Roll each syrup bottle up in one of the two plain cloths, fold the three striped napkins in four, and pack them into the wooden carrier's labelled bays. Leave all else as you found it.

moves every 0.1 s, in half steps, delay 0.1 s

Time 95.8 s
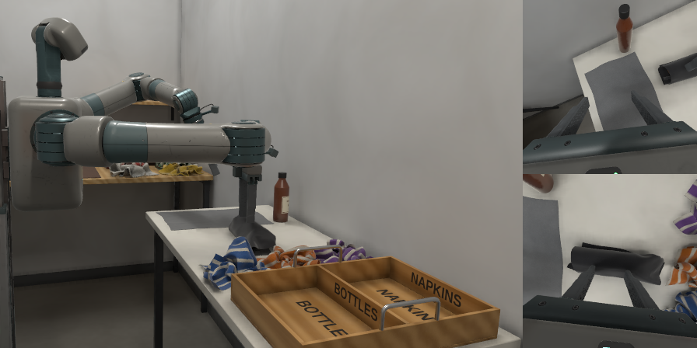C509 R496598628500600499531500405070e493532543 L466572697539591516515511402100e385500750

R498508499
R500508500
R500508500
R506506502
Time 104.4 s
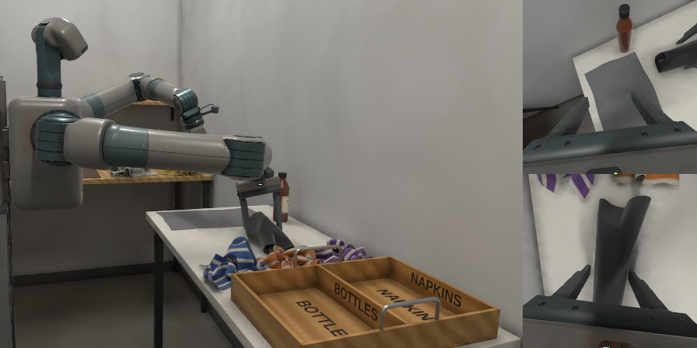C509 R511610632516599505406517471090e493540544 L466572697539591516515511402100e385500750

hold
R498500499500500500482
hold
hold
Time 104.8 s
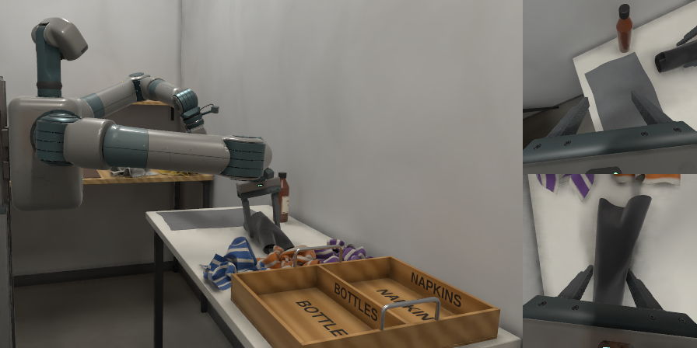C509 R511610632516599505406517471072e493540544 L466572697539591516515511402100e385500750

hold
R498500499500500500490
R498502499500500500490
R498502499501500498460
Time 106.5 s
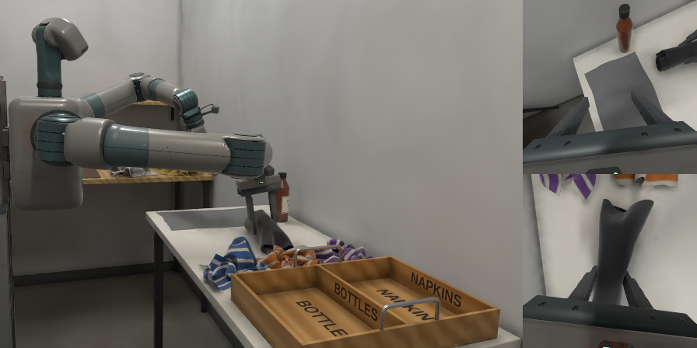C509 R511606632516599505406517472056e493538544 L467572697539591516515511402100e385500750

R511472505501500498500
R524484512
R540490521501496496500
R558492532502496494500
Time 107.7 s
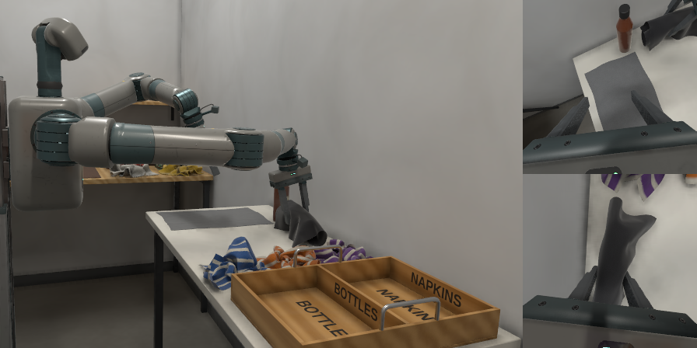C509 R540603648522597508409523465057e492536564 L467572697539591516515511402100e385500750

hold
R504496501
hold
hold
hold
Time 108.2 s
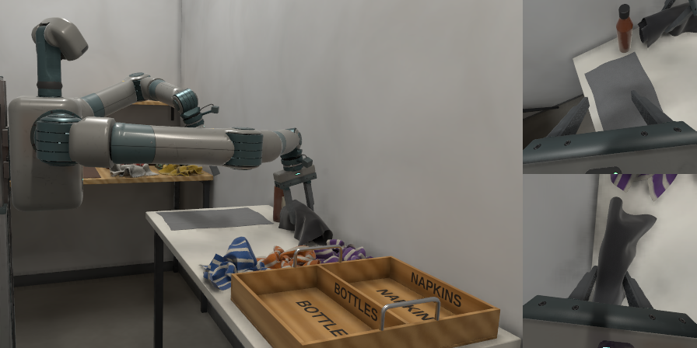C509 R542602649523597509410524465057e492536565 L467572697539591516515511402100e385500750

hold
R490502497499500502500
R485508496498500506500
R477514494497498510500
R475516491497498512500
R473516491496498514500
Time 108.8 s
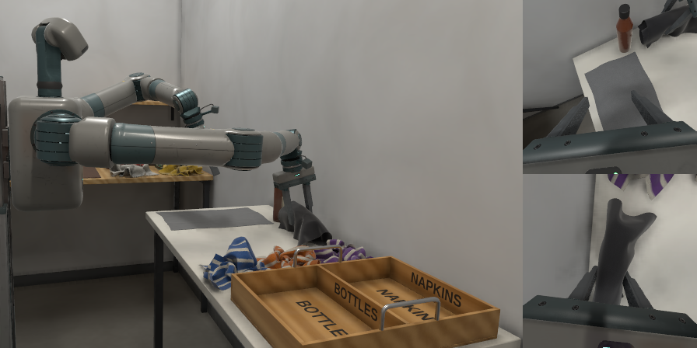C509 R540604648520598508409521464056e492537565 L467572697539591516515511402100e385500750

R472514490494500515500
R472514488493500517500
R474514489493500517500
R476512489494500515500
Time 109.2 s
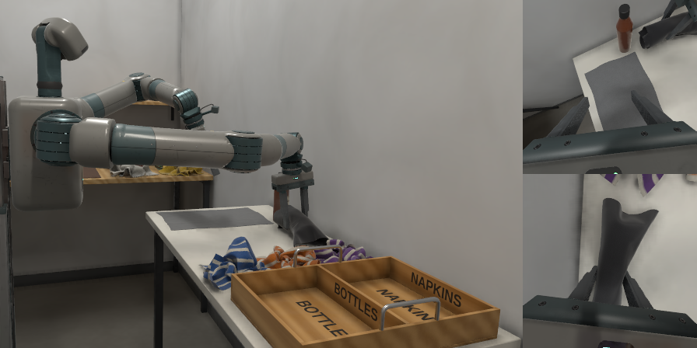C509 R536607647511599505408512463056e491539567 L467572697539591516515511402100e385500750

R482510491495500511500
R487506494496500507500
hold
hold
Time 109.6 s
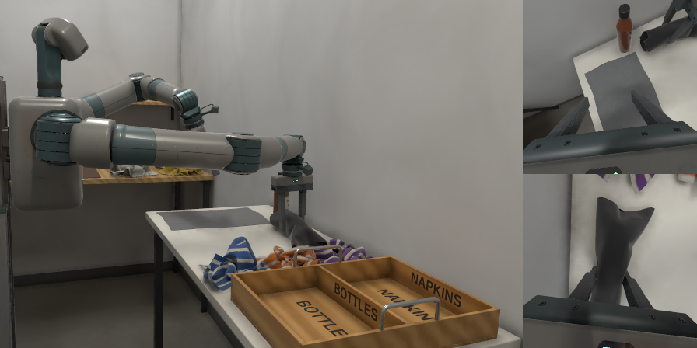C509 R533609645504600502407504463056e491540569 L467572697539591516515511402100e385500750

hold
hold
R497500497
R496504499
R497506497
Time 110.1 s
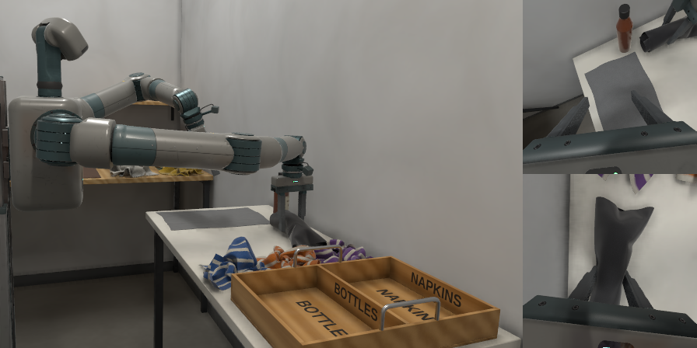C509 R532610645503600501407504463056e491540569 L467572697539591516515511402100e385500750

R498496499
hold
hold
hold
hold
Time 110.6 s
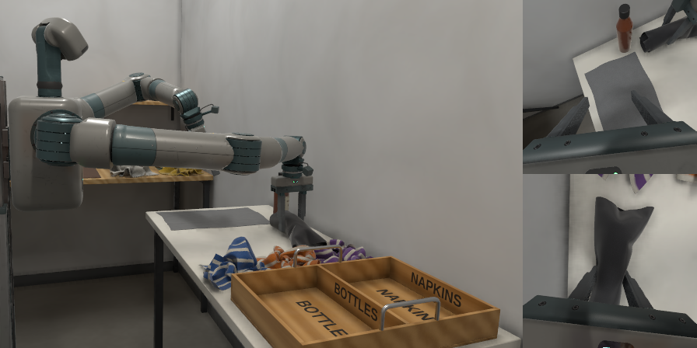C509 R532610645503600501407503463056e491540569 L467572697539591516515511402100e385500750

hold
R499498498500500500510
R499502498500500500506
R499506498500500500505
hold
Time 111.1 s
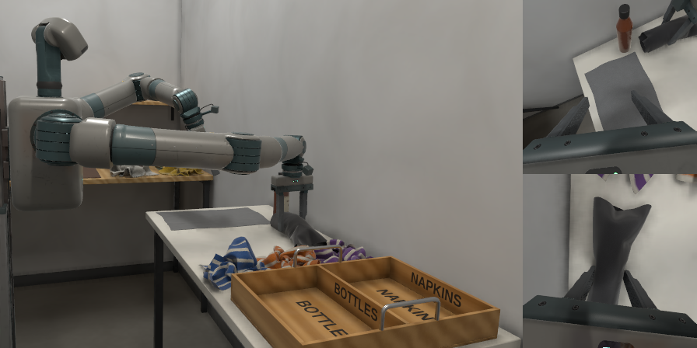C509 R533610645503600501407503463067e491540569 L466572697539591516515511402100e385500750

R498504499500500500512
R498502499
R498500499500500500504
R498492499
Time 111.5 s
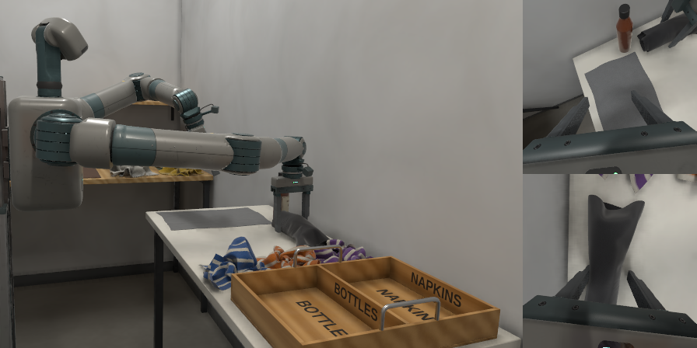C509 R532610645503600501407503463088e491540569 L466572697539591516515511402100e385500750

R499480498
R499462498
R499448498
R498434499
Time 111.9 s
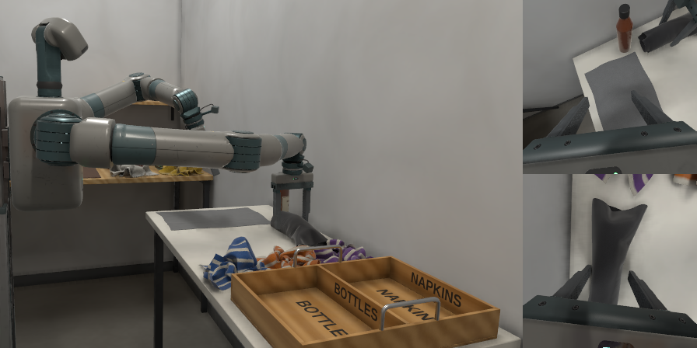C509 R532606645503600501407503463088e491539569 L466572697539591516515511402100e385500750

R498432499500500500503
R498450499
hold
hold
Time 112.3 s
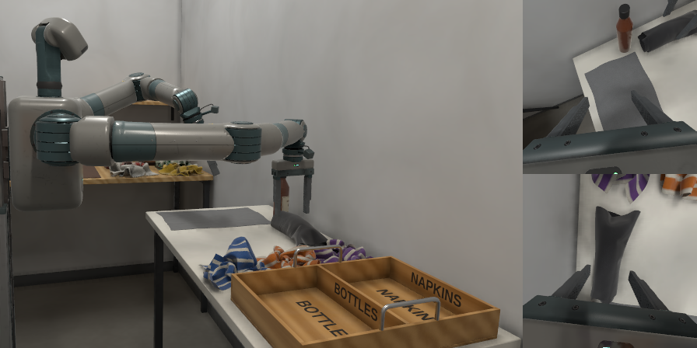C509 R532596645503600501407503463091e491533569 L466572697539591516515511402100e385500750

hold
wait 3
R485488488500500500492 L512502495500500494500
R469476477500500500485 L525504492497502487500
R452460462499502502500 L543506486497502479500
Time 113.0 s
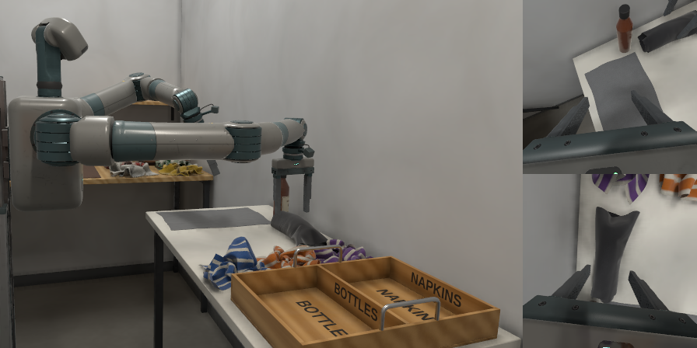C509 R532596645503600501407503463091e491532569 L467572697540590516515511402100e385500750

R441454456499502504479 L554508483496504474500
R431450449 L563512481496504470500
R422452442499500504472 L569512481494504467500
R418456441 L572514480495504465500
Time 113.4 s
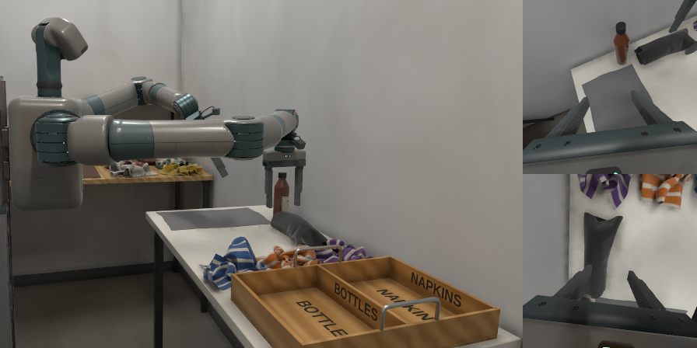C509 R522587637502600501407502464063e493528555 L477573694554583513515506401100e388506751

R416462443499502504493 L572514480495504465500e520546501
R417476445 L569518481497504466500e526546495
R417490447499500504493 L567522482498502468500
R413498446 L569526483502502469500
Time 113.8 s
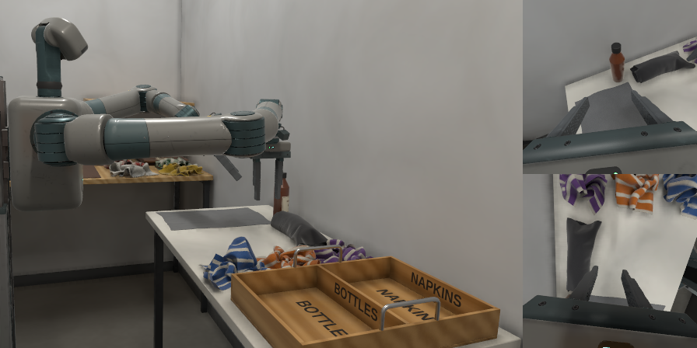C509 R508581628501600501407502464049e492526543 L490576691569572510513501401100e392514750

R407502444499500502493 L571530483502500468497
R403504443 L571536482504500468500
R405506446499500502493 L571538482504500468500
R408506449 L566538484504500470500
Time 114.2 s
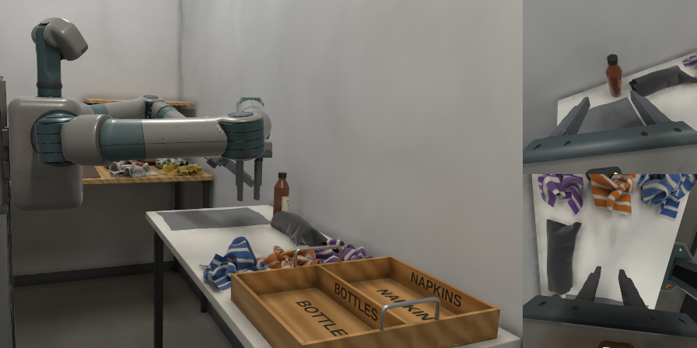C509 R495581619501600501407502464042e492526535 L500580689579560511513500401097e398523749

R417506453499500502493 L560536485503500472500
R429506463e494496469 L549532488502500478500e525558482
R446506471 L536526491503500482500
R465504483 L520516495
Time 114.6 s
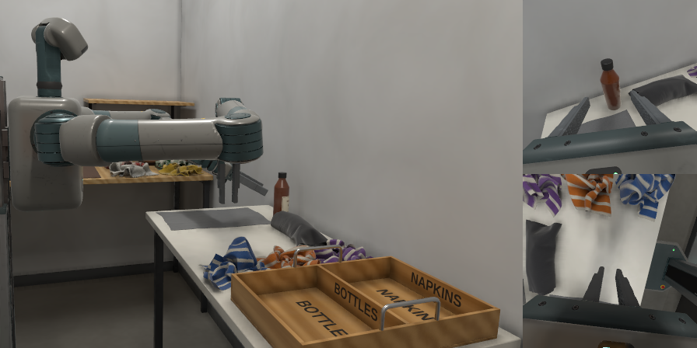C509 R480582611501600501407502464028e490526527 L512587687588545512513500401097e404537745

hold
hold
R496500499499500502500
hold
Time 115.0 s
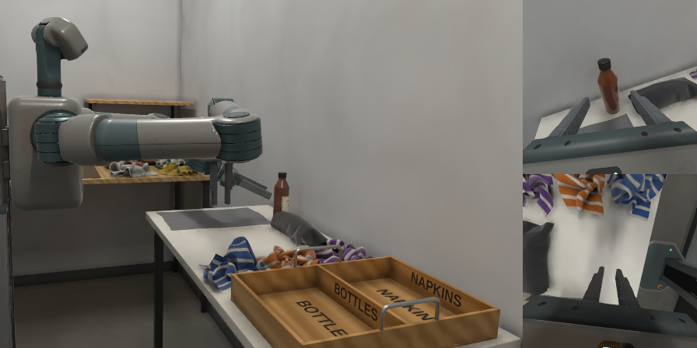C509 R477582609501600501407501464028e490526526 L514589686590542512513500401097e405539744

hold
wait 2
L499500502
hold
hold
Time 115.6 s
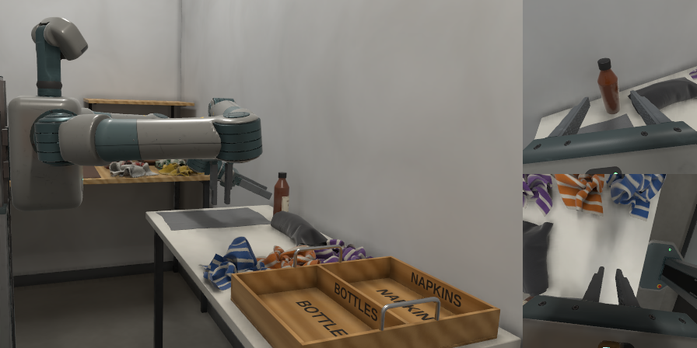C509 R477582609500600500407500464028e490526526 L514589686590542512513500401097e405539744

hold
L508504500500500500495
L518510501
L531516502500500500494
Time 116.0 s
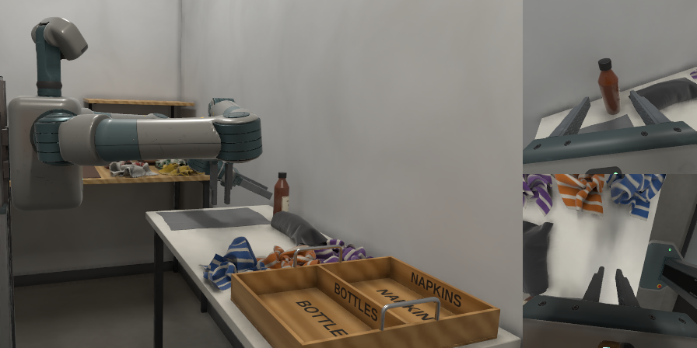C509 R477582609500600500407500464028e490526526 L516589687590542512513500401092e405539744

L537520501498500499494
L542520505498500499495e519508484
L547522504500502500494
L547522504
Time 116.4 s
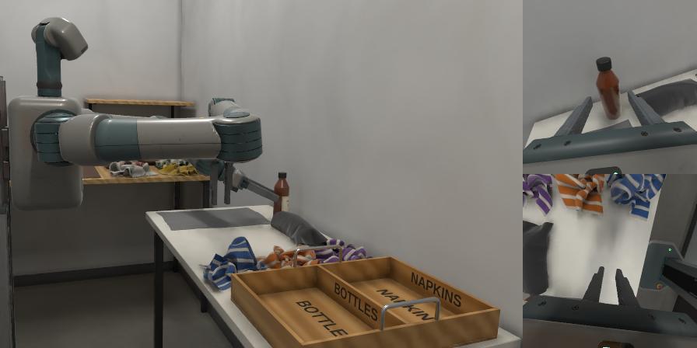C509 R477582609500600500407500464028e490526526 L523593687590542512513500401080e409541741

L543522503500500500496
L534518503
L526514503
hold
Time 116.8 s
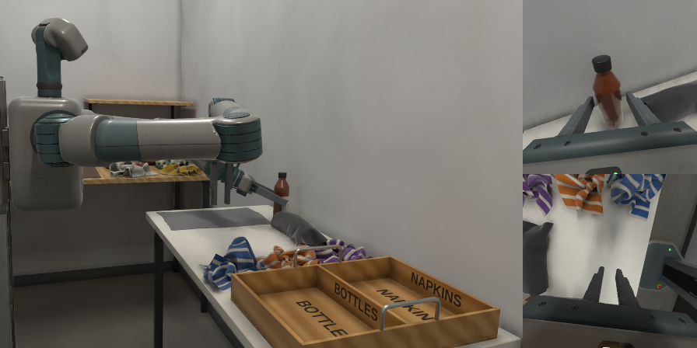C509 R477582609500600500407500464028e490526526 L530596688590543512513500401076e412543738

L506504500
hold
L498500499501500498494
hold
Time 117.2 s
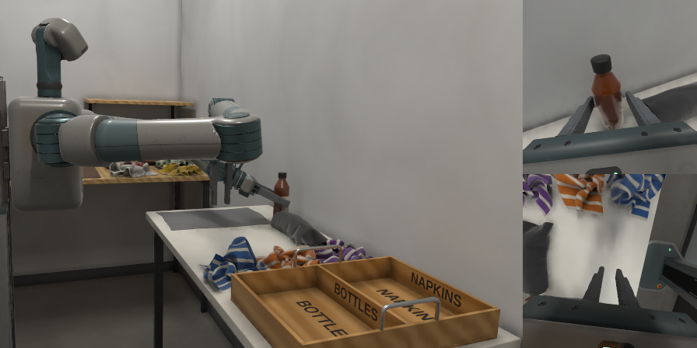C509 R477582609500600500407500464028e490526526 L531596688590542512513500401070e412544738

L498500501500500500494
hold
L498500499500500500494
hold
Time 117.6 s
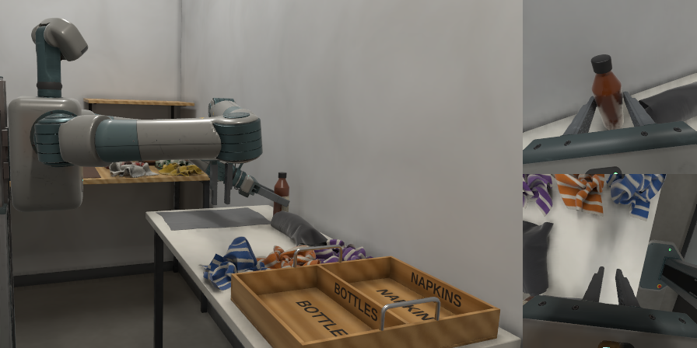C509 R477582609500600500407500464028e490526526 L531596688590542512513500401058e412544738

L498500499500500500494
hold
L498500499500500500494
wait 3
L496484501e499484502
L491466502e494470509
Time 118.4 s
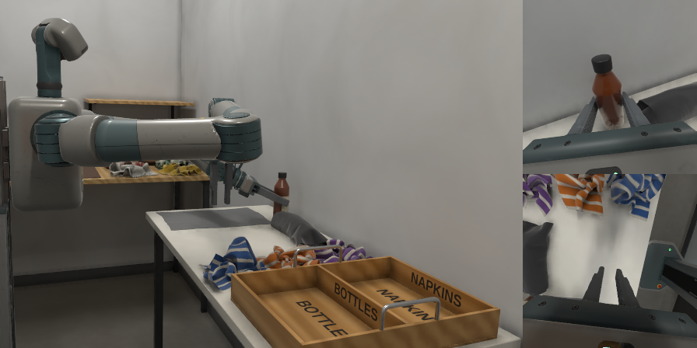C509 R477582609500600500407500464028e490526526 L530596688590542512513500401055e412543738

L485444502e491460512
L479438503e485458517
L476448504e486466515
L474464504502502501500
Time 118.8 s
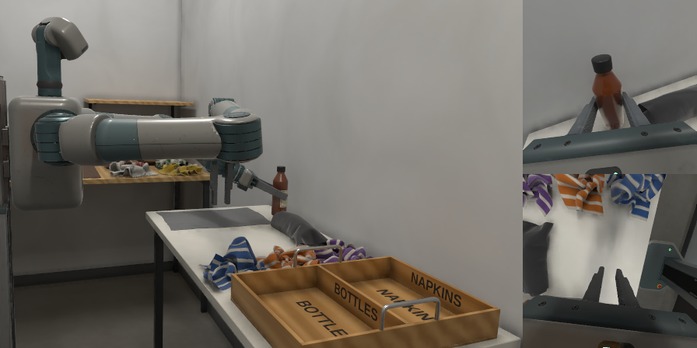C509 R477582609500600500407500464028e490526526 L528588689590543512513500401055e410537740

L472478503503504503500
L470488503505506505500
L470492504508508510500
L466494503509510513500
